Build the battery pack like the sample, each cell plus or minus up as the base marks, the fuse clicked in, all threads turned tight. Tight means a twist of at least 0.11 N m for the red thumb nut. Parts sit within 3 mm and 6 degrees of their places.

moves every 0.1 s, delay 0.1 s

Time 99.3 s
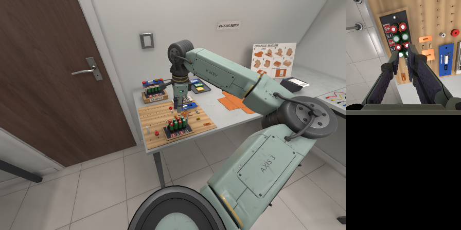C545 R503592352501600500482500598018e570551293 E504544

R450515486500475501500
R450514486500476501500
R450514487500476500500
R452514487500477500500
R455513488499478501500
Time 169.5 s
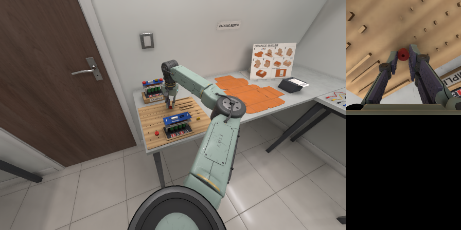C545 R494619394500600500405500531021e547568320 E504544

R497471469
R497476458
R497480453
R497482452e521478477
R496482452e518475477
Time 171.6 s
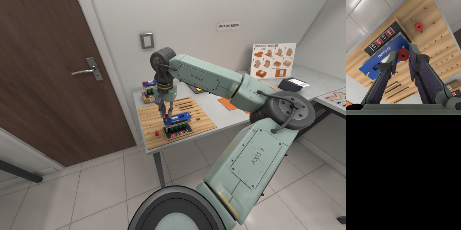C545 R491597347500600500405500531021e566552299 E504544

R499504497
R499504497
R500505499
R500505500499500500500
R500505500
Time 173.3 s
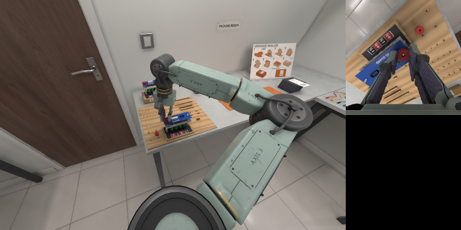C545 R490601346500600500405500531021e566554299 E504544

R501501500501544499500
R501501500501553499500
R501501500500557500500e499489495
R501501500500556500500e499495498
R501501500500549500500e499495498
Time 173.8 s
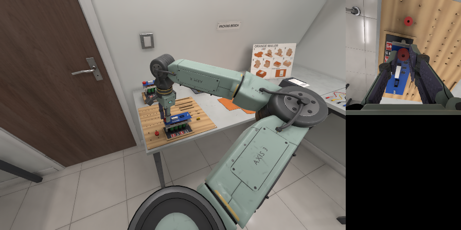C545 R490601346500600500465500594021e566547297 E504544

R501501500500536500510e501505502
R501501500500508500503
R500501500500480500500e502517507
R499501500500458499500
R499501500500446500500
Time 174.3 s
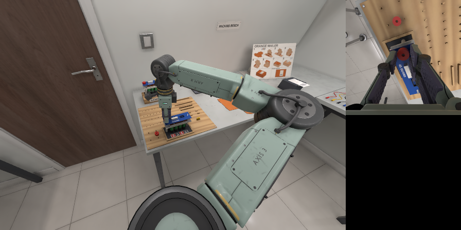C545 R490601346500600500491500600025e566550298 E504544

R500501500500443500500
R500502500500444500500e500503501
R500502500500452500500
R500500500500466500492
R500500500500493500500
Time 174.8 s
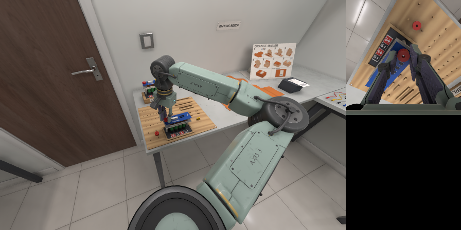C545 R490602346500600500412500548025e567557300 E504544

R500500500500520500500
R499500500500541500500
R499500500500553500500
R500500500500559500493e497475491
R500500500500558500504
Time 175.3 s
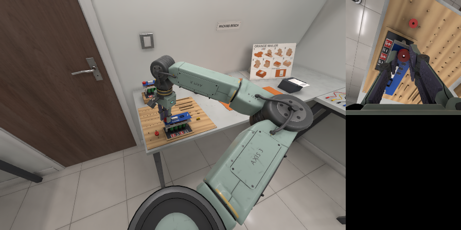C545 R490602346500600500437500578021e566553299 E504544

R500500501500549500500e498489496
R500500501500535500510e500504502
R500500501500508500503
R500501500500480500500
R500500499500458499500
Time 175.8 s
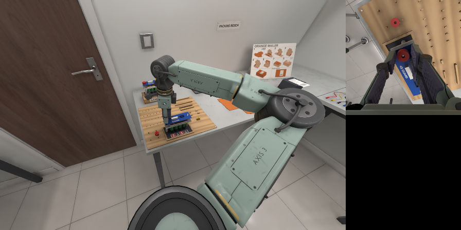C545 R490602346500600500497500600030e566550298 E504544

R500500499500446500500
R500500500500442500500
R500500501500444500500e500507503
R500500500500452500500e499498500
R500500500500464500493
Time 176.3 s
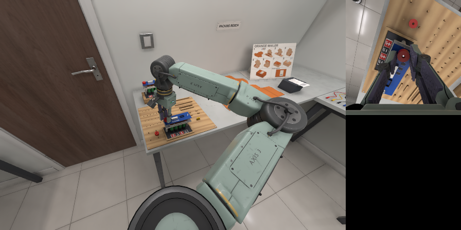C545 R490602346500600500422500562024e566557300 E504544

R500500500500492500500
R500500500500521500500
R500500500500542499493
R500500500500554499500
R500500500500557500500
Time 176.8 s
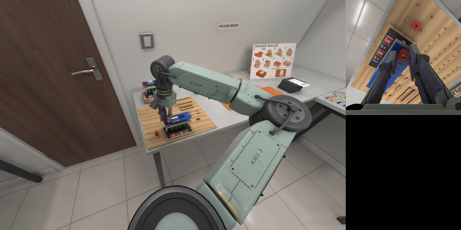C545 R490602346500600500423500564022e566554299 E504544

R500500500500557500500
R500500500500549500500e500496498
R500500500500535500510
R500500500500508500503
R500500500500480500500
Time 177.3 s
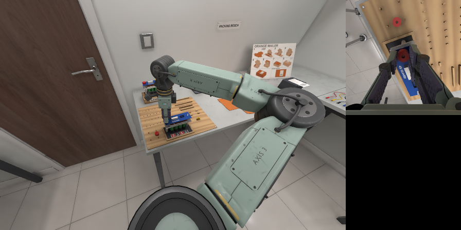C545 R490602346500600499502501600022e566548297 E504544

R500500500500458500500
R500500500500446500500
R500500500500442500500
R500500500500443500500e501511504
R500500500500451500500e500500500
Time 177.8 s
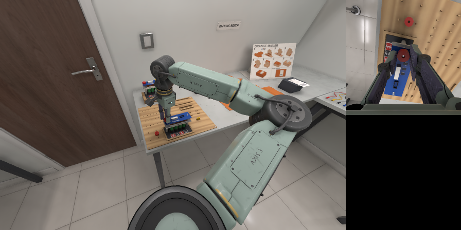C545 R490602346500600500437500577025e567556300 E504544

R500500500500464500492
R500500500500492500500
R500500500500520500500
R500500500500542500500
R500500500500553500500
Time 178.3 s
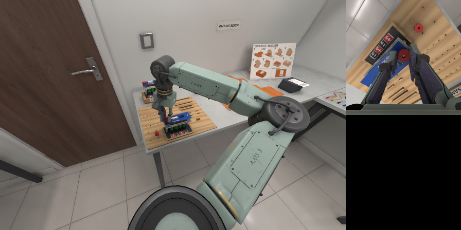C545 R490602346500600500413500549022e567555300 E504544

R500500501500557500493
R500500501500558499504e497484495
R500500501500550499500e499495499
R500500500501535500510
R500500500501507500503
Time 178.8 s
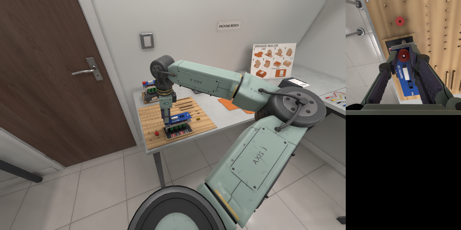C545 R490602346500600499492501600021e566548297 E504544

R500500500500479500500
R500501500500458500500
R500500500500447500500
R500500500500442500500
R500500501500444500500
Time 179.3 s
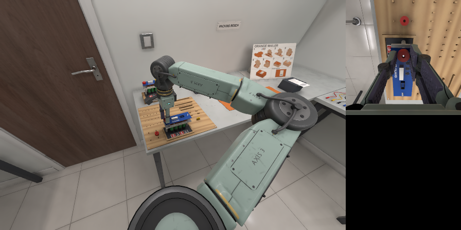C545 R490602346500600500453500588024e566553299 E504544

R500500500500451499500e499500501
R500500500500464499493
R500500499500492500500
R500500500500521500500e500490496
R500500500500542500492
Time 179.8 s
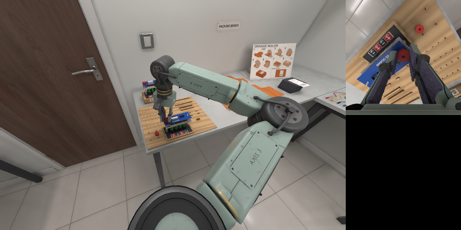C545 R490602346500600500410500543022e566555300 E504544

R500500500500554500500
R500500500500557500500
R500500500500556500504e498491497
R500500500500549500500e500498499
R500500500500537500500
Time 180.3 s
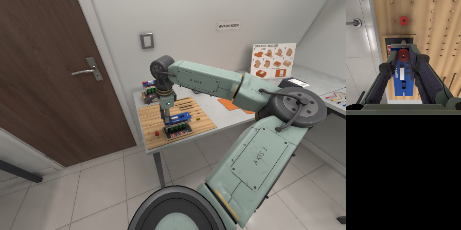C545 R490602346500600500476500597021e566548297 E504544

R500500500500522500500
hold
R500500500500501500500
hold
R500500500500498500510
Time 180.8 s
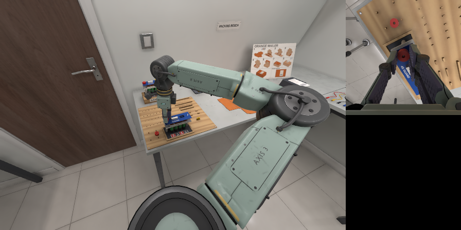C545 R490602346500600500511500599021e565546296 E504544

R500500500500486500503
R500500500500472500500
R500500500500457500500
R500500500500447500500
R500500500500442500500
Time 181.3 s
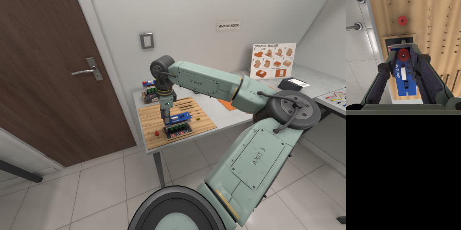C545 R490602346500600500454500589024e566553299 E504544

R500501500500443500500
R500500500500451500500e499506503
R500500500500464500493e499493498
R500500500500493500500
R500500500500520500500
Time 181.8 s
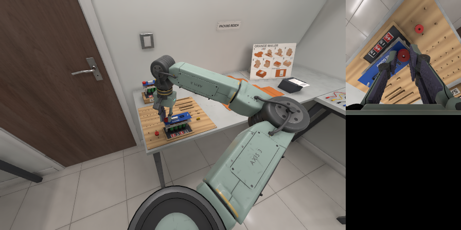C545 R490602346500600500408500539022e567555300 E504544

R500500500500542500493
R500500500500554500500
R500500501500559500500
R500500501500557500500e498492498
R500500500500548500500
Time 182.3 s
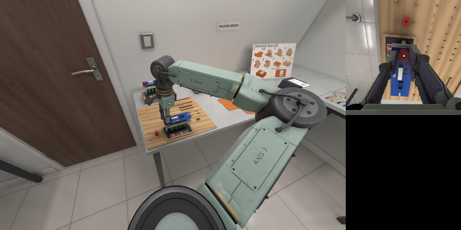C545 R490602346500600500466500594021e566548297 E504544

R500500500500534500510
R500500500500507500503
R500500500500479500500
R500500500500458500500
R500500500500447499500
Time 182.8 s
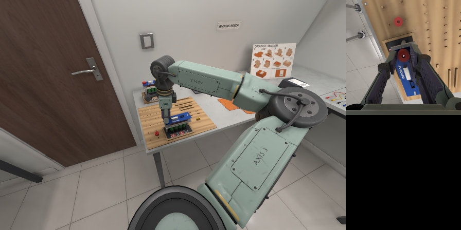C545 R490602346500600500483500598024e566548297 E504544

R500500500500442499500
R500501500500442500500
R500500500500452500500
R500500501500465500493e500497499
R500500500500493500500
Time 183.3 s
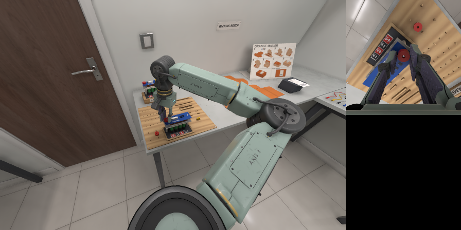C545 R490602346500600500410500543024e567558301 E504544

R500500500500521500500e499484494
R500500500500541500493
R500500500500554500500
R500500500500559500500e498484494
R500500500500556500500e499494498
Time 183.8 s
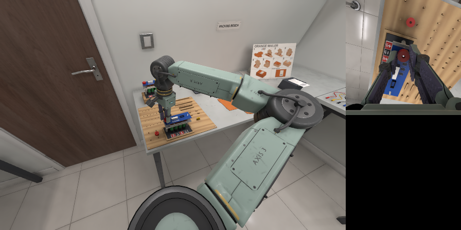C545 R490602346500600500446500584021e566549297 E504544

R500500500500549500500
R500500500500535500510e499499500
R500500500500508500503
R500500500500480500500
R500500500500458500500
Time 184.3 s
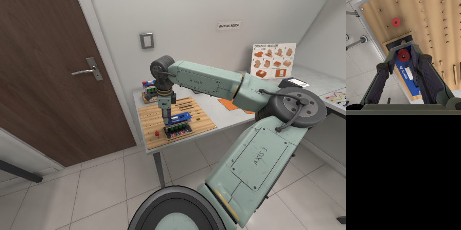C545 R490602346500600500496500600031e566548297 E504544

R500500500500447500500
R500500500500442500500
R500500500500444500500e500512505
R500500500500452499500e500499500
R500500500500466499493
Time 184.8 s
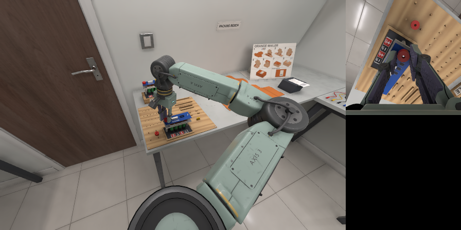C545 R490602346500600500416500554024e567557300 E504544

R500500500500493500500
R500500501500520501500
R500500500500542500493
R500500500500553500500
R500500500500557500500
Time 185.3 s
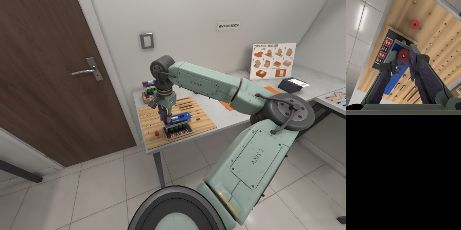C545 R490602346500600500438500578021e566551298 E504544

R500500500500557500500e497485495
R500500500500549500500e499496499
R500500500500535500510
R500500500500507500503
R500500500500480500500
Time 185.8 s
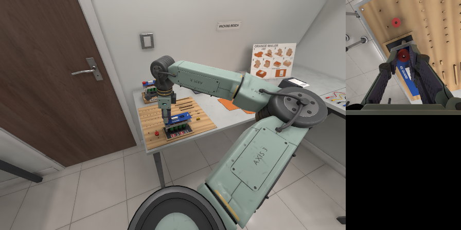C545 R490602346500600500505500600022e566548297 E504544

R500500501500458500500
R500500501500447500500
R500500500500441500500
R500500500501444500500
R500500500500451500500e500501500
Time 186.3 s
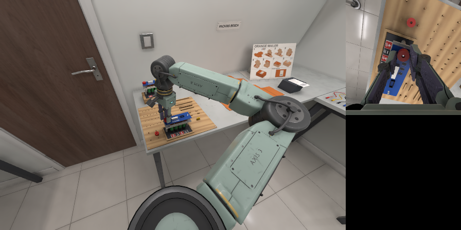C545 R490602346500600500429500570024e567556300 E504544

R500500500500464499493
R500500500500493499500
R500500500500521500500
R500500500500542500500e499482493
R500500500500553500493
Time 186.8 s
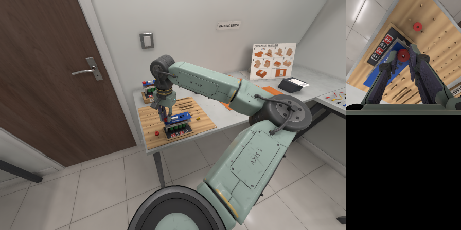C545 R490602346500600500417500556022e566555300 E504544

R500500500500558500500
R500500500500556500500e499492497
R500500500500549500500e500498499
R500500500500535500510
R500500500500508500503
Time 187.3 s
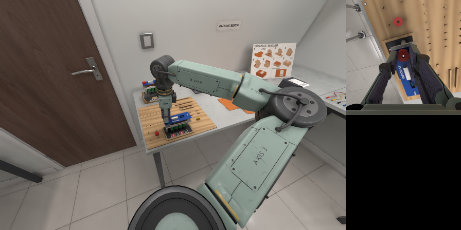C545 R490602346500600500498500600021e566548297 E504544

R500500500500480500500
R500501500500458500500
R500500500500447500500
R500500500500443500500
R500500500500443500500
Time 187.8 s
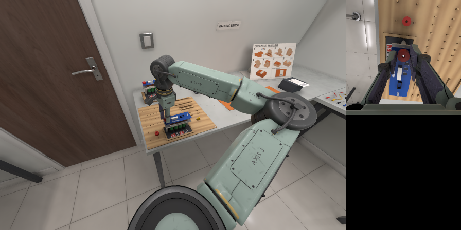C545 R490602346500600500436500577024e567555300 E504544

R500500500500452500500e500506503
R500500500500462500500e500494498
R500500500500479500500
R500500500500492500500
hold
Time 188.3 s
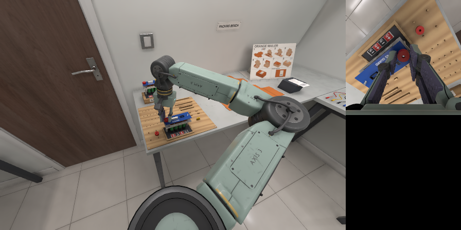C545 R490602346500600500405500531024e567556300 E504544

R500500500
R500500500500503500493
R500500500500515500500
R500500500501529499500
R500500499500543499500
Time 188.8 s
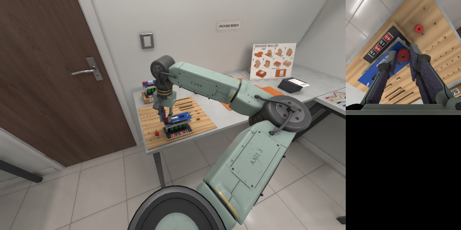C545 R490602346500600500410500544024e567555300 E504544

R500500499500552500500
R500500500500557501500
R500500500500558500493e499493497
R501500500500550500500
R501500500500535500503
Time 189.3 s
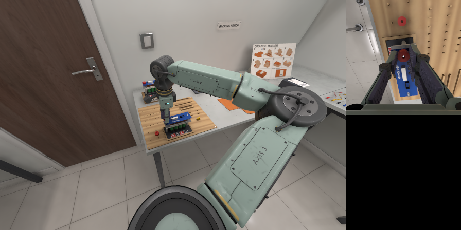C545 R490602346500600500485501599021e566547297 E504544

R501500500500507500500
R501500500500480499500
R500500500501458500500
R499500500500446500500
R500500500500441500500
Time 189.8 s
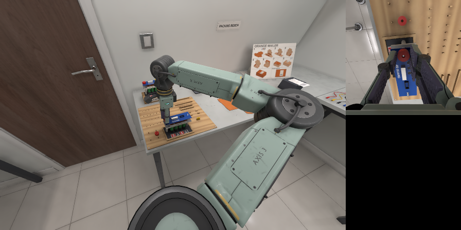C545 R490602346500600500464500593025e566549297 E504544

R500500500500443500500
R500500500500451500500
R500500500500465499493e500496499
R500500500500493499500e499484495
R500500500500521500500
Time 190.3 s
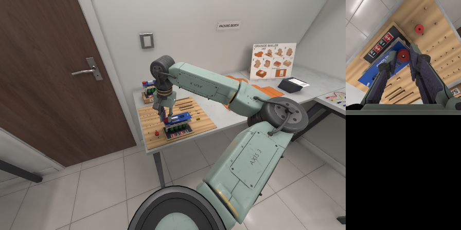C545 R490602346501600500408501540022e566555300 E504544

R500500500500542501492
R500500500500552500500
R500500500500557500500e497483494
R500500500500557500504e499492497
R500500500500549500500
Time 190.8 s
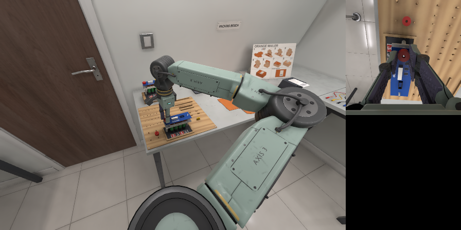C545 R490602346500600500466500594021e566548297 E504544

R500500500500534500510e499499500
R500500500500508500503
R500500500500479500500
R500500500500458500500
R500500500500447500500
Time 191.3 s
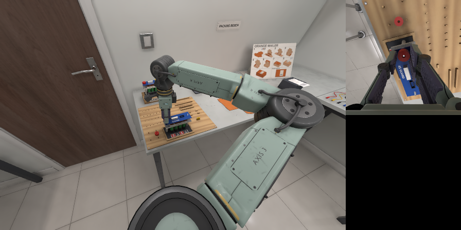C545 R490602346500600500482500598024e566549297 E504544

R500500500500443500500
R500500501500444500500e500511505
R500500500500452500500e500500500
R500500500500464500493
R500500500500493500500
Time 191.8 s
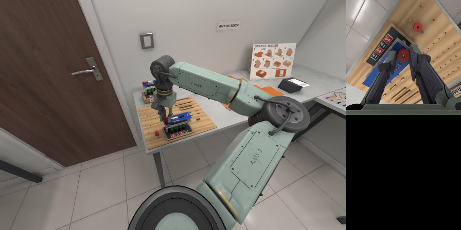C545 R490602346500600500410500543024e567556300 E504544

R500500501500521500500
R500500500500542499493
R500500500500553499500
R500500500500558500500
R500500500501556500500e499491496
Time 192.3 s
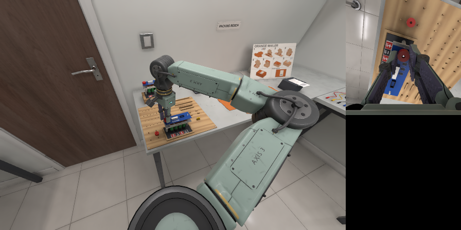C545 R490602346500600500456500590021e566549297 E504544

R500500500501539500500
R500500500500521500500e501501500
R500500500500513500500
R500500500500512500500
R500500500500511500500
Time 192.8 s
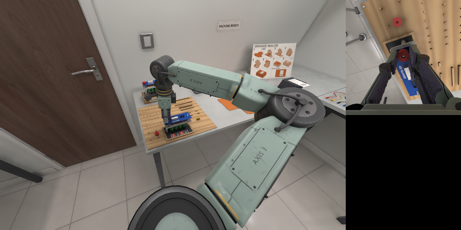C545 R490602346500600500499500600021e566548297 E504544

R500500500500508500510
R500500500500493500504
R500500500500474500500
R500501500500457500500
R500500500500447500500
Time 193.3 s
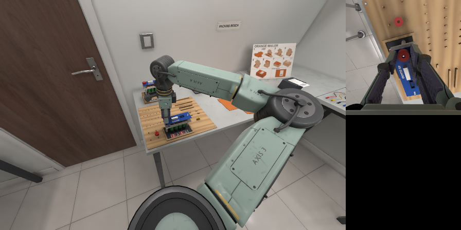C545 R490602346500600500473500596025e566551298 E504544

R500500500500442500500
R500500500500443500500e501517506
R500500500500452500500e500500500
R500500500500465499492
R500500500500493499500e499492498
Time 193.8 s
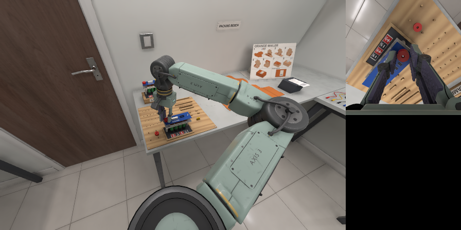C545 R490602346500600500408500539025e567556300 E504544

R500500500500520500500
R500500500500542500500
R500500500500554500500
R500500500500559500493
R500500500500557500504e500492496
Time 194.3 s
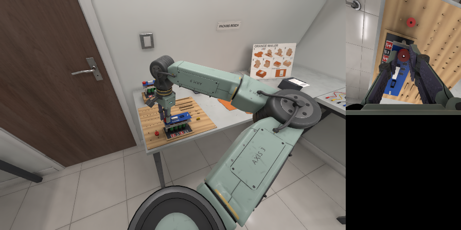C545 R490602346501600500447501585021e566550298 E504544

R500500500501549500500e500498499
R500500500501535500510
R500500500500507500503
R500500500500479500500
R500500500500458500500
